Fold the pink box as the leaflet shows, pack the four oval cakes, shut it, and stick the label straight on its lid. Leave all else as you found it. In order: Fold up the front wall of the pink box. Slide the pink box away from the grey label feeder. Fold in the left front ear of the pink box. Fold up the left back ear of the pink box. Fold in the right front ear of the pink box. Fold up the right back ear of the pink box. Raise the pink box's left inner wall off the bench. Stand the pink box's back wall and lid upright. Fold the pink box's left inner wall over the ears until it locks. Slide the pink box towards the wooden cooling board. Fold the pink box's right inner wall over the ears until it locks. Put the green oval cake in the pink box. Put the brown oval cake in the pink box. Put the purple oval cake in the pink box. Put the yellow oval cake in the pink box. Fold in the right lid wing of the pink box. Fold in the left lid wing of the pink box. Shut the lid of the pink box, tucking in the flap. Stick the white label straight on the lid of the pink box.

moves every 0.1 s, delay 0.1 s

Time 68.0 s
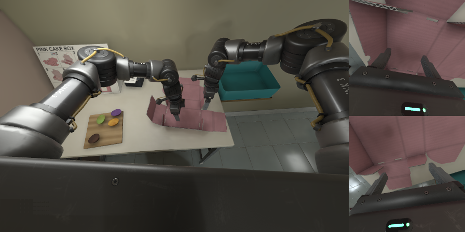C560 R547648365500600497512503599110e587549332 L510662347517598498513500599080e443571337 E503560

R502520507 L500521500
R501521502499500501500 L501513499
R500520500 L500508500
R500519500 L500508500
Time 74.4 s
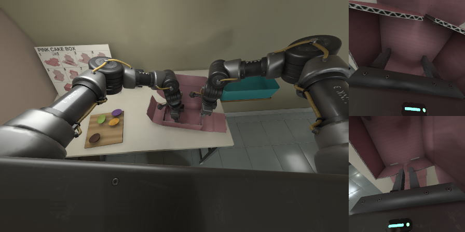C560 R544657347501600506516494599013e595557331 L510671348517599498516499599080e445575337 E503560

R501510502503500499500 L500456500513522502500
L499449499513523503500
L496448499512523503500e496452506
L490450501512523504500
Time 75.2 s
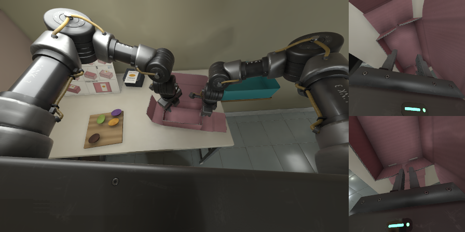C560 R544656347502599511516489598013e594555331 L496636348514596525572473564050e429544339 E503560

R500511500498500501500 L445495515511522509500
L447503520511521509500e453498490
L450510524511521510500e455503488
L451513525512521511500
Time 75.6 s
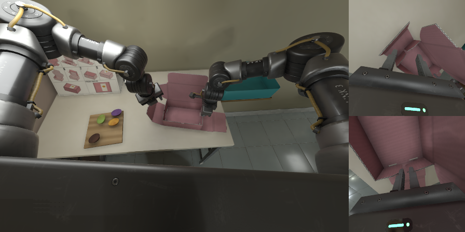C560 R544656347501599510516490598013e595555331 L473634354511592537591476533050e410542335 E503560

L453515523511521512500
L458517521511520512500
L473529514511520513500
L487539507511519513500e493531496
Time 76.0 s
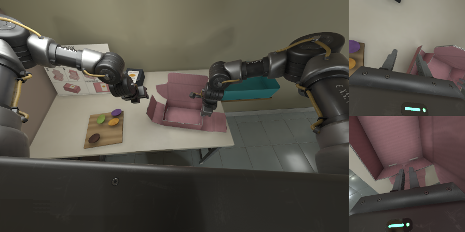C560 R545656347501599510516490598013e595555331 L455641363508587548599490501050e395549329 E503560

L498529503507512508500
L501512502
hold
hold
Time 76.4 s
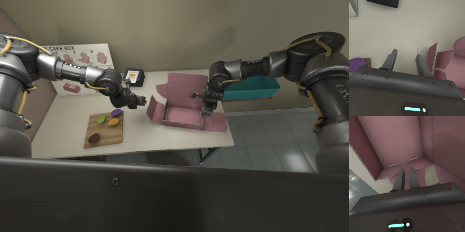C560 R544656347501599510516490598013e595555331 L453650363507584554599500487050e394555329 E503560

hold
hold
L502501502
hold
hold
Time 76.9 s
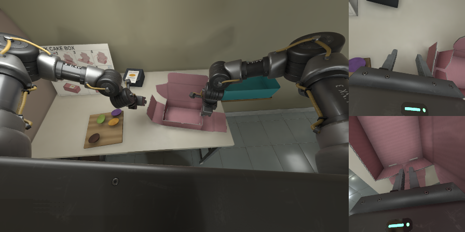C560 R544656347501599510516490598013e595555331 L453650363508584554599500487050e395555329 E503560

L501501502
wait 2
L513500501499501498500
L526500500499501495500
L532500500499500493500
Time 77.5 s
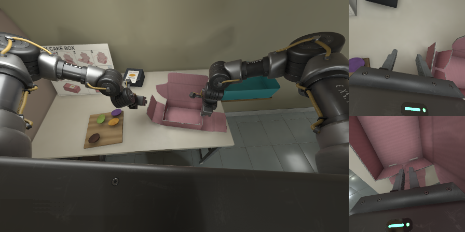C560 R545656347501599510516490598013e595555331 L457649364510584554599497486050e397556330 E503560

L532500499498500492510
L532500498498500488500
L530500498497500484528
L526505498497500481500e481520488
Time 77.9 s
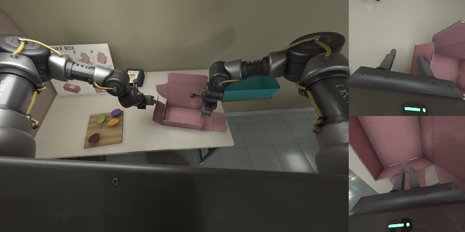C560 R544656347501599510516490598013e594555331 L470649362522582552598483486067e398560330 E503560

L522509498497501481500e479522486
L521512498497501481500
L522511498497501482479
L520506498499500488500
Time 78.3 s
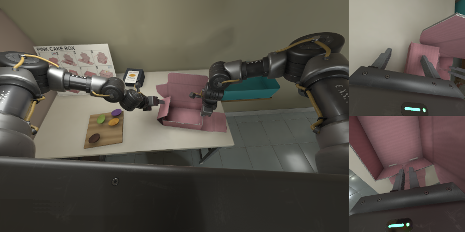C560 R544656347501599510516490598013e595555331 L480652361544576549589456487078e391570325 E503560

L519498498500500495476
L519496499
L518498499
L511500500
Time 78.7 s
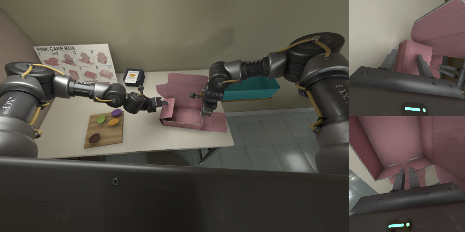C560 R544656347501599510516490598013e595555331 L488652360549572549586450488054e395573326 E503560

hold
hold
hold
hold
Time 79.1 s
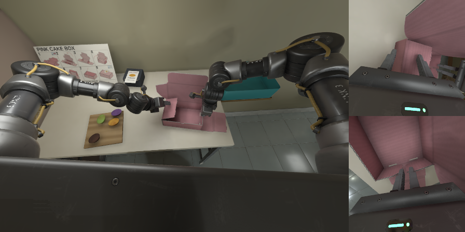C560 R544656347501599510516490598013e595555331 L489651360549572549586450488054e396573327 E503560

L500501501
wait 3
R501510500 L508503500500500504500
L515506499500500509500
R502510500499500500500 L517510499501500513500
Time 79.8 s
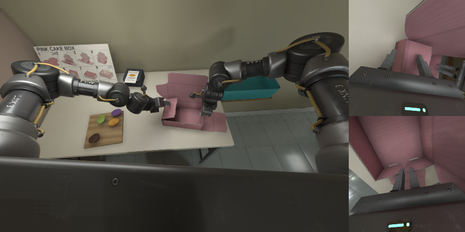C560 R545656347501599510516490598013e595555331 L491652359547574549587453488054e402572329 E503560

R502509500 L513514500502500516500
L508517500503500518500e551495517
R501508500 L503518501503500519496e552496514
L501518502503500519500
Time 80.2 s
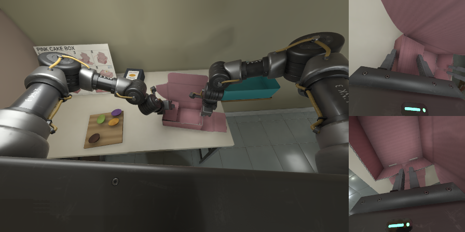C560 R545656347502599510516490598013e595555331 L495657358529581551596474486054e421570336 E503560

R501508500 L499516502502500519489
L497515502501500515500
L496514502501500510490
L493512503500499505490
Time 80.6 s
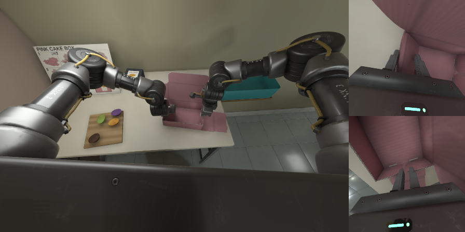C560 R544656347501599510516490598014e594555331 L493662359510584554599498486035e435571337 E503560

R500508500 L492509502500500501490
L491507502500500500477
L492506502500500501490
L496506502499500502493
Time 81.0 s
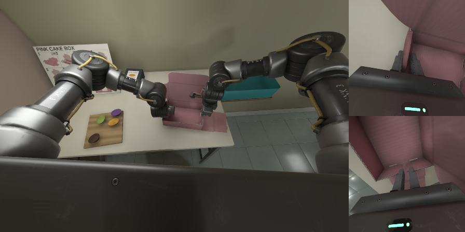C560 R545656347501599510516490598014e595555331 L491664359509583555599499486010e433572337 E503560

L499505502499500501494
L500502502500500500486
hold
hold
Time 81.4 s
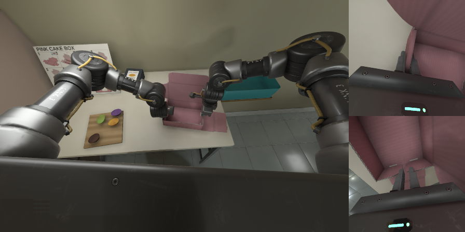C560 R544656347501599510516490598014e594555330 L490665359508584554599500486009e433572337 E503560

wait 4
R499508500 L499506502
R497508500 L498510502501500500508
R496508500 L498515502
R496508501 L498519502
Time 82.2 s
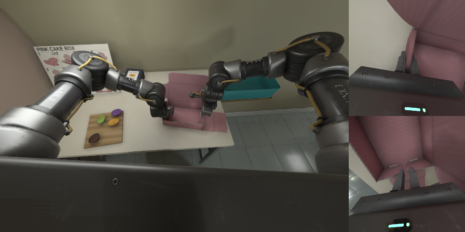C560 R544656347501599511516489598014e593555332 L490665360508584554599500486009e433573338 E503560

R497508501 L498522502
R498506500 L498525502
R500495499498498500500
R502483498497495499500
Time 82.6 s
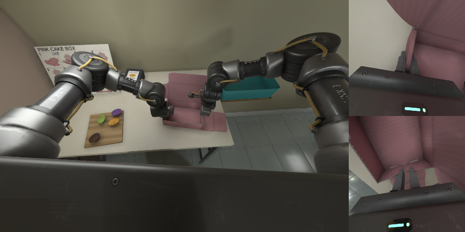C559 R543656348501599511516489598014e593555332 L490665361508584554599500486009e433573338 E503560

R499506508500501500500 L500501505500500500500
R498516509
hold
hold
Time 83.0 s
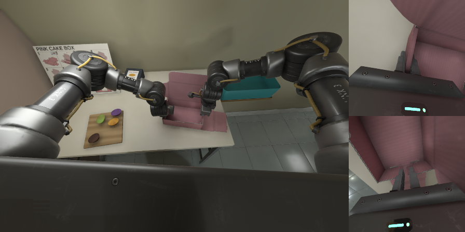C560 R543656347502599510516489598015e593555330 L491665359508585552599500485009e433572336 E503560

hold
R505497496499493499536 L499501499
R509493496498487498500 L499503500501499500500
R512491496498484498500 L499504500
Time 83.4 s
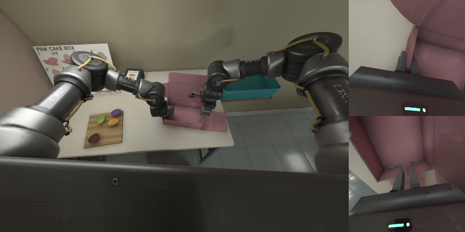C560 R544655346502600510509490599015e595554330 L491665360508585553599500486009e432573336 E503560

R512490495498483497500 L499505500502499500500
R512490494497483497500e505485499 L499506499503499500500
R512490496497484497500 L499507499
R512490496498483497500 L499508499
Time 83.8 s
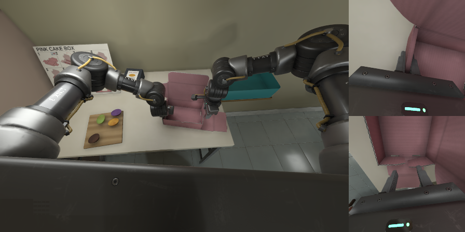C560 R549651344503600507485493599050e597549330 L490666359507585552599500486009e433573337 E503560

R513492496498482497500 L498509500504499500500
R521499497497477497500
R528508498496473496500 L498508500
R525511499496474497500 L495508501505501500500
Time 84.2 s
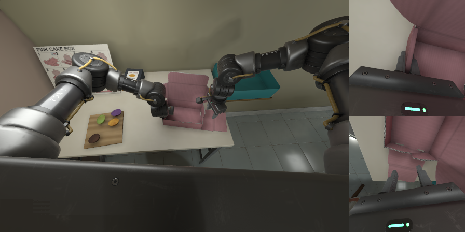C560 R557649343506600505456498590050e602546328 L490667359507585552599500487009e433574337 E503560

R515509499496479498500 L490508503
R509508499497481498500 L485508505505502500500
R506508500497481497500 L483507507
R505508500497482497500e501509501 L482507507505503499500
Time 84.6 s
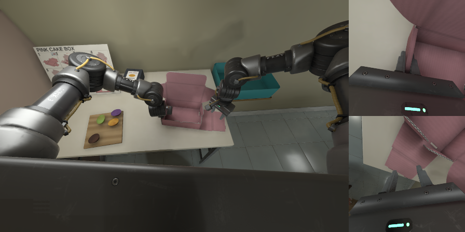C560 R563653342508600502430504571050e604547327 L486667360507586551599500487009e428573337 E503560

R503508500496482498500 L481507508
R502509499496482499500 L479507509505503500500
R499508500496482498500 L477507509
R496508499497482498500 L474507510505503499500
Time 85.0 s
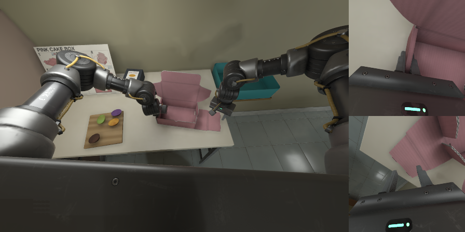C560 R565656341511599500414509550050e602550328 L479667362508586551599500484009e419571336 E503560

R493509499496482499500 L471507511505504499500
R489512498496484499500e488512504 L467507512505504499500e461504488
R485515498497487499500e486519504 L463507513505504500500e456507484
R481519498498494499500e483522504 L462507514505505499500e459503483
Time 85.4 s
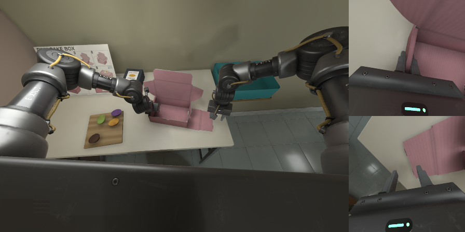C560 R562660340513599497405513527050e597555330 L467666366510586551598500481009e405569332 E503560

R478520498499500500500 L464507514505505499500e462504482
R475514499500502500500 L468507512505504499500e464510480
R473506500500502500500 L472507511505503499500
R474501501500502500500 L476507510505503499500
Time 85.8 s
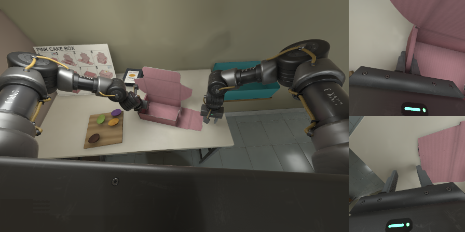C560 R552667339513599496404514525050e588561331 L453666370512586550597500477009e392568326 E503560

R479500501500502500500 L481508509505503499500
R488500501 L489510506
L495513504
hold
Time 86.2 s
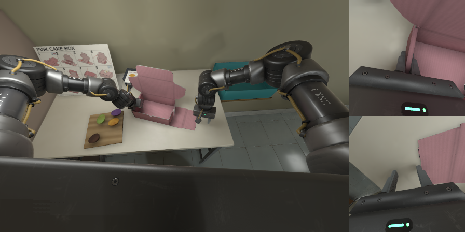C560 R545666339513599496405514527050e584562332 L447666372513585550597500475009e389567324 E503560

hold
hold
hold
hold
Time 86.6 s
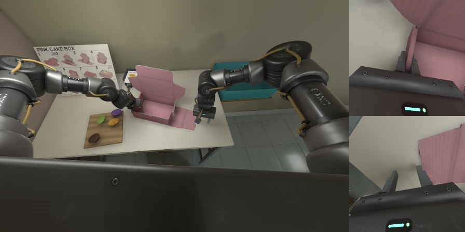C560 R545666339513599496405514527050e584562333 L447666372513585551597500475009e388567324 E503560

hold
R498501503
R497501503
hold
hold
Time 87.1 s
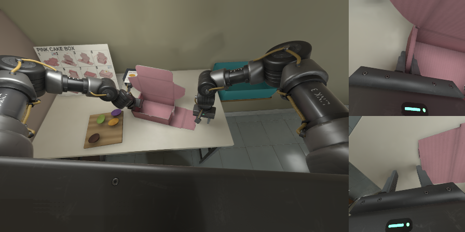C560 R545666339513599496405514527050e583562333 L447666372513585551597500475009e388567324 E503560

hold
R486496508507500499500
R473491515515499499500
R464489519519498499500
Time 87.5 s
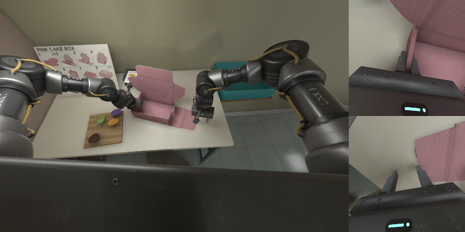C560 R540664342514599507405511528050e578561333 L446666372513585551597500475009e388567324 E503560

R461491520519498499500 L498513502
R459494520519498499500
R457497520518498499500e451500499
R457498519519498499500
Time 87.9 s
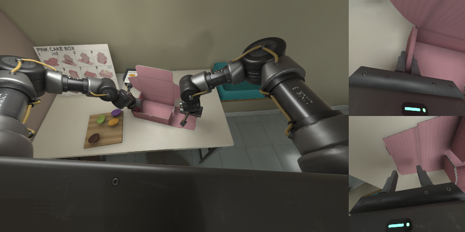C560 R523661349514593534404505527050e561561334 L447666372513585550597500475009e388567324 E503560

R458498519518498499500
R461499517513498499500
R466500515508499499500
R479501510
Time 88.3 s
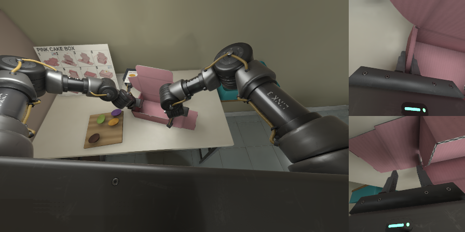C560 R507660355514584552403501525050e543564330 L447667372513585550597500475009e389567324 E503560

R494501504
R513502497498500500500
R527504492495500500500
R535505490489501500500
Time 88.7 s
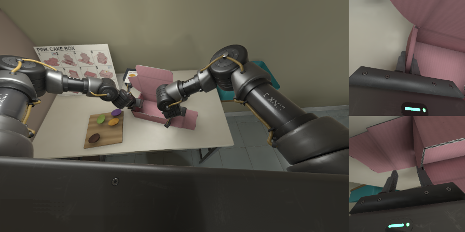C560 R511661354514585550403501525050e547564331 L447667372513585551597500475009e389567325 E503560

R538505488484501501500
R540505487481502501500e550490507
R541505486480501500500
R540506487480501500500
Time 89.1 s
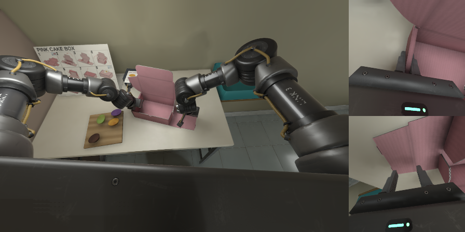C560 R528662348514595527404507526050e566560334 L447666372513585550597500475009e388567324 E503560

R539507488480501500500
R537508490480502501500
R532507492482502501500
R519504496488501500500
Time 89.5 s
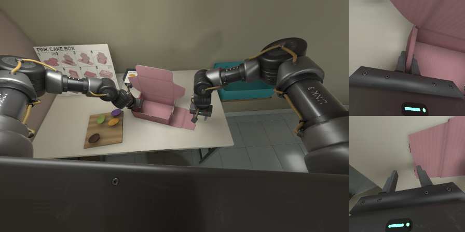C560 R544665343513599500404513526050e582561333 L447667372513585550597500475009e388567324 E503560

hold
R498501501
hold
R499501502500500500500
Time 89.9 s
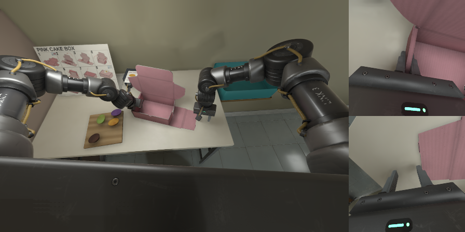C560 R546665342514599496404514525050e583561333 L447667372513585550597500475009e389567324 E503560

hold
R499506502
R498514501
R498517501
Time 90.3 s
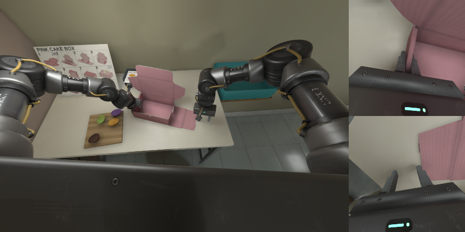C560 R546668342513599496404514525050e583563333 L447667372513585550597500475009e388567324 E503560

R498514502
R496508503
R490504504
R488503504
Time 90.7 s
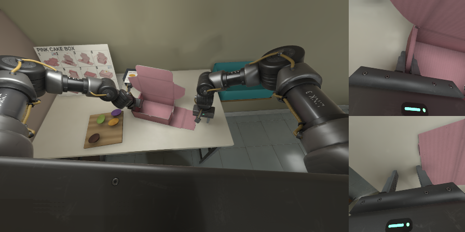C560 R545671343514599496404515525049e581565333 L446667373513585550597500475009e388567325 E503560

R488502505
R491500504
R491498504 L499513502
R492495503
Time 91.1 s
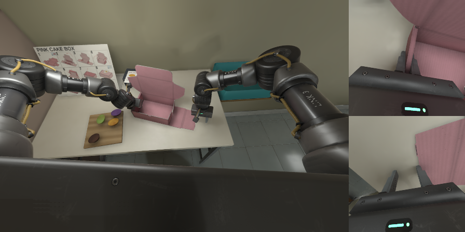C560 R544670343515599496404515525050e579565333 L446666372513585550597500475009e388567324 E503560

R493491503 L501513502
R492485503e500486502
R489477504e498480503
R485473505503500503500
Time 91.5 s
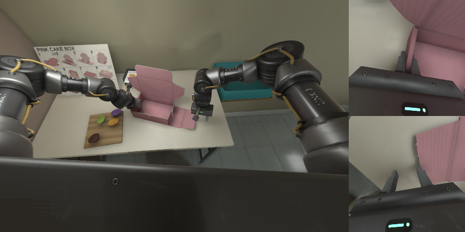C560 R542664343515599496404515525050e579560334 L446666373512585551597501475009e388567324 E503560

R482474506508499505500
R480479508513499506500
R478484509516499506500
R478490511517500505500
